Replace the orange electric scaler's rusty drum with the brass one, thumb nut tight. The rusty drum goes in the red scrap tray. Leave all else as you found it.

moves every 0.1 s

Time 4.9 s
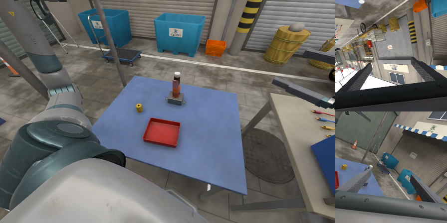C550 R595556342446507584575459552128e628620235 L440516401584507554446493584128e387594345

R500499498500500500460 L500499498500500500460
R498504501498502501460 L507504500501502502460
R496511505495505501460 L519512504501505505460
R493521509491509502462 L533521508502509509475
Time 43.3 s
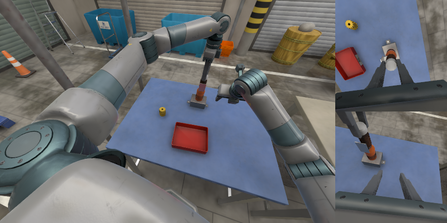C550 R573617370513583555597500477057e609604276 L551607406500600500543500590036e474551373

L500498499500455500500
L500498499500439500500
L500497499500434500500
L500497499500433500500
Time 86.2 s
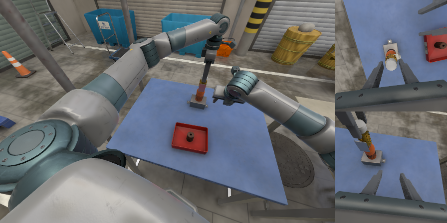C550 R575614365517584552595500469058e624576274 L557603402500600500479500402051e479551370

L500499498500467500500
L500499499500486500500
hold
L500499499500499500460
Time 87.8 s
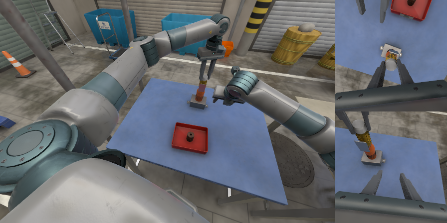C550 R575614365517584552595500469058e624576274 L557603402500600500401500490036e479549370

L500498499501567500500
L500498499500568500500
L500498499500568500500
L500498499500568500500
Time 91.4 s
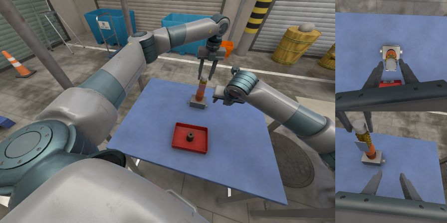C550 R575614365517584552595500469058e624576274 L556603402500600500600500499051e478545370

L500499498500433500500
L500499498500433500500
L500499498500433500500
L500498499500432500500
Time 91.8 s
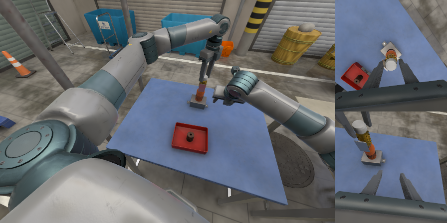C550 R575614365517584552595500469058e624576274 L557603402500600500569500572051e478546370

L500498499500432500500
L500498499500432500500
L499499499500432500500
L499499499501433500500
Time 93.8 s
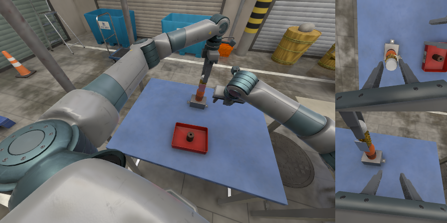C550 R575614365517584552595500469058e624576274 L556603402500600500497500400051e479551369

hold
L500499498500499500460
L500498498500500500460
L500498498500500500460
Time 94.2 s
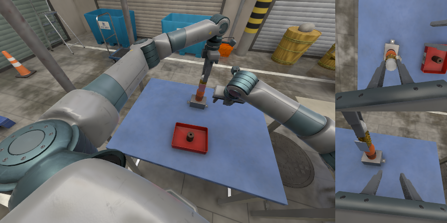C550 R575614365517584552595500469058e624576274 L557603402500600500499500400036e479551370

L500498499500500500490
L500498499500513500490
L500498499501535500490
L500498499501554500500
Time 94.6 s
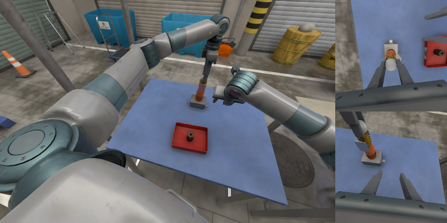C550 R575614365517584552595500469058e624576274 L557603402500600500475500403036e479551370

L500499499501564500500
L500499499501566500500
L500499499501567500500
L500499499501568500500
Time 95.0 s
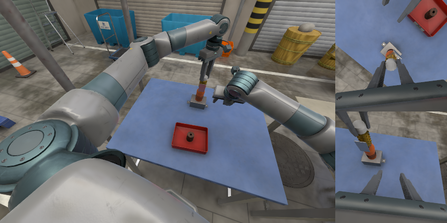C550 R575614365517584552595500469058e624576275 L557603402500600500413500450036e479550370

L500499499501568500500
L500499499500568500500
L500499499500568500500
L500499499500568499500
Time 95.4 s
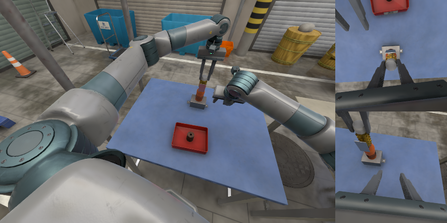C550 R575614365517584552595500469058e624576275 L556603402499600500405500530036e479548370

L500499499500568499500
L500499499500567499500
L500499499500567499500
L500499499500568500500
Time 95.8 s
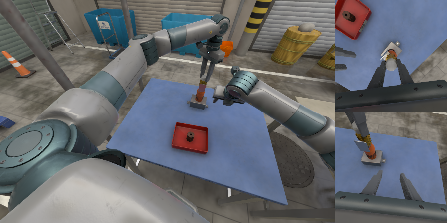C550 R575614365517584552595500469058e624576275 L556603402500600500457500590036e479547370

L500499499500568500500
L500499499500568500500
L500499499500568500500
L500499499500568500500
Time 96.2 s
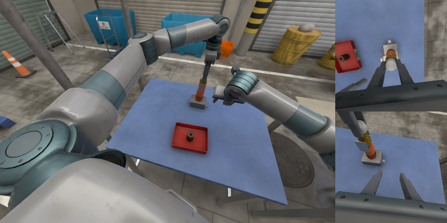C550 R575614365517584552595500469058e624576275 L556603402500600500537500593036e478547370

L500499499500568500500
L500499499500567500500
L500499499500567500500
L500499499500568500500
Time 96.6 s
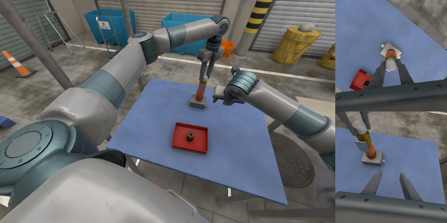C550 R575614365517584552595500469058e624576275 L556603402500600500593500536036e478546370

L500499498500568500500
L500499498500568500500
L500499498500568500500
L500499498500568500500
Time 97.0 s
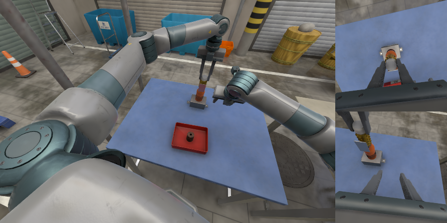C550 R575614365517584552595500469058e624576274 L556604402500600500590500456036e478545370

L500499499500568500500
L500499499500555500500
L500499499500533500500
hold
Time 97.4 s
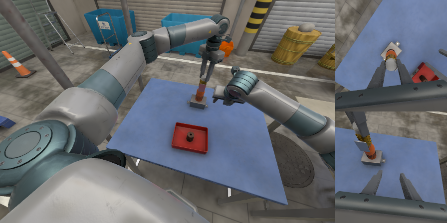C550 R575614365517584552595500469058e624576275 L557604402500600500550500413036e478545370

L500499499500504500500
hold
hold
hold
L500499499500500500516
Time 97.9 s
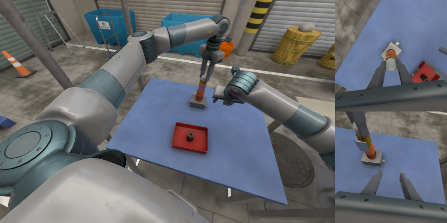C550 R575614365517584552595500469058e624576275 L557604402500600500548500413036e478545370

hold
hold
hold
L499498498500488500500
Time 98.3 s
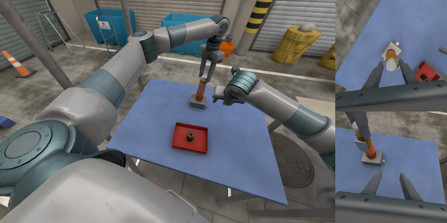C550 R575614365517584552595500469058e624576274 L557604402500600500548500412052e478545370

L499498498500466500500
L499498498500447500500
L500499498500437500500
L500499498500435500500
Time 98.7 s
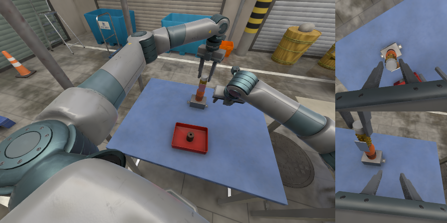C550 R575614365517584552595500469058e624576274 L556603402500600500586500448052e478545370

L500499498500434500500
L500499498500434500500
L500499499500434500500
L500499499500434500500
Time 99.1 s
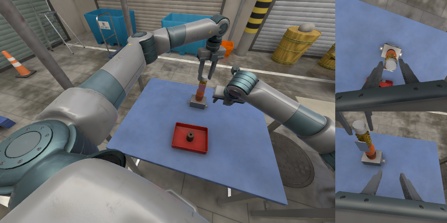C550 R575614365517584552595500469058e624576274 L556604402500600500597500526052e478546370

L500499499500434500500
L500499498500434500500
L500499498500434500500
L500498499500434500500
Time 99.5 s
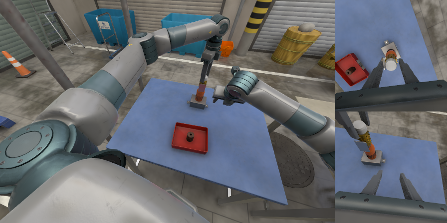C550 R575614365517584552595500469058e624576274 L556604402500600500549500587052e478546370

L500498499500434500500
L500498499500434500500
L499499498500433500500
L499499498500433500500
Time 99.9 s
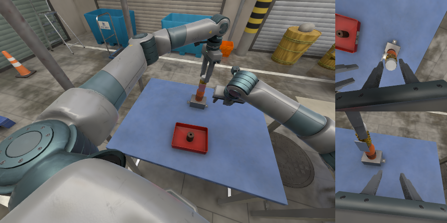C550 R575614365517584552595500469058e624576274 L557603402500600500471500596052e478547370

L499499498501434500500
L500499499501434500500
L500499499500434500500
L500499499500434500500e505507498
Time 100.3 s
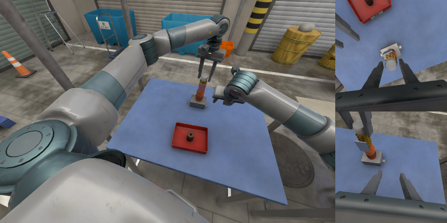C550 R575614365517584552595500469058e624576274 L556603402500600500411500545052e478548370

L500499498500434500500
L500499498500434500500
L500499498500434500500
L500498499500434500500
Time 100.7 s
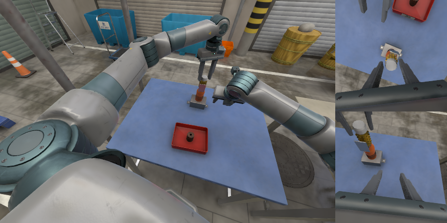C550 R575615365517584552595500469058e624576274 L557604402500600500406500467052e479550370

L500499499500434500500
L500499499500446500500
L499499498500467500500
hold
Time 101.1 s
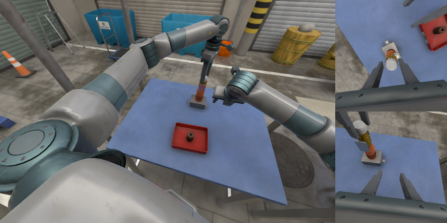C550 R575615365517584552595500469058e624576274 L557604402500600500446500416052e479551370

hold
L500499498500500500460
L500499499500500500460
L500499499500500500463
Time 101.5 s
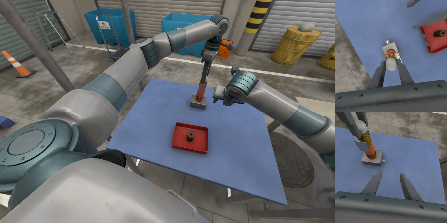C550 R575615365517584552595500469058e624576274 L556604402500600500449500414036e479551370

hold
L500499499500512500500
L500499499500532500500
L500499499500551500500
L500499499500560500500
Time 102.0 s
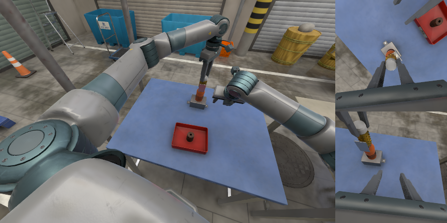C550 R575615365517584552595500469058e624576274 L556604402500600500425500434036e479550370

L500499498500563500500
L500499498500564500500
L500499498500564500500
L500499498501564500500
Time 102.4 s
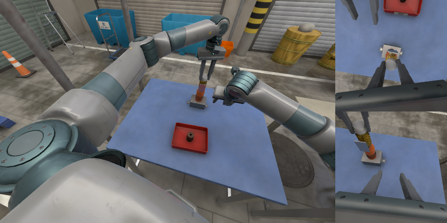C550 R575615365517584552595500469058e624576274 L556604402500600500400500505036e479549370

L500499498501564500500
L500499498500564500500
L500499498500565500500
L500499499501565500500
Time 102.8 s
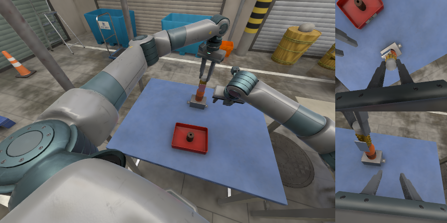C550 R575615365517584552595500469058e624576274 L556604402500600500433500574036e479548370

L500499499500564500500
L500499499500564500500
L500499499500564500500
L500499499500564500500
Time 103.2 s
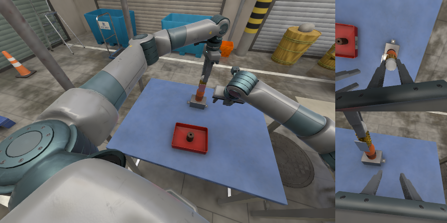C550 R575615365517584552595500469058e624576274 L557604402500600500504500600036e479547370

L500499499500564499500
L500499499500564499500
L500499499500564500500
L500499499500564500500
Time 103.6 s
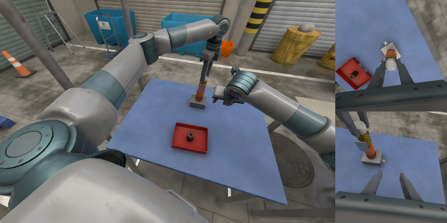C550 R575615365517584552595500469058e624576275 L556604402500600500573500568036e478546370

L500499499500560500500
L500499499500554500500
L500499499500548500500
L500499499500544500500
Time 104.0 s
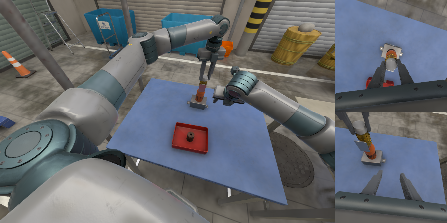C550 R575615365517584552595500469058e624576275 L557604402500600500600500507036e478546370

L500499499500535500500
L500499499500521500500
hold
hold
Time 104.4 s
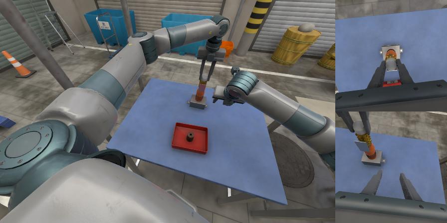C550 R575615365517584552595500469058e624576275 L556604402500600500597500476036e478546370

hold
hold
L500499499500514500500
L500499499500529500500
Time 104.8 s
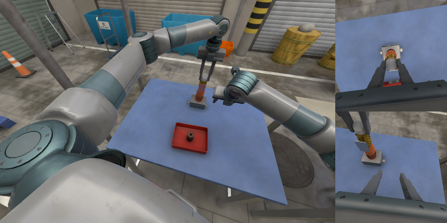C550 R575615365517584552595500469058e624576275 L556604402500600500594500467036e478546370

L500499499500539500500
L500499499500540500500
L500499499500528500500
hold
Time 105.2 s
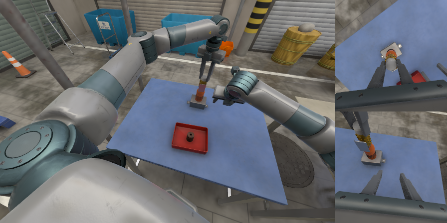C550 R575615365517584552595500469058e624576275 L556604402500600500574500432036e478545370

L500499499500505500500
hold
hold
L500499499500520500500
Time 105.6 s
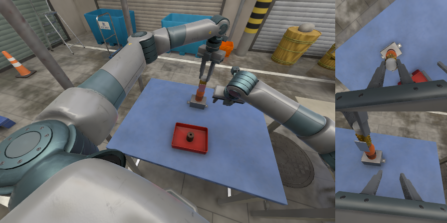C550 R575615365517584552595500469058e624576275 L556604402500600500572500430036e478545370

L500499499500535500500
L500499499500534500500
hold
hold
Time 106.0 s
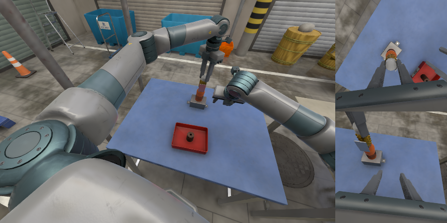C550 R575615365517584552595500469058e624576275 L556604402500600500548500412036e478545370

hold
hold
L500499499500504500524
hold
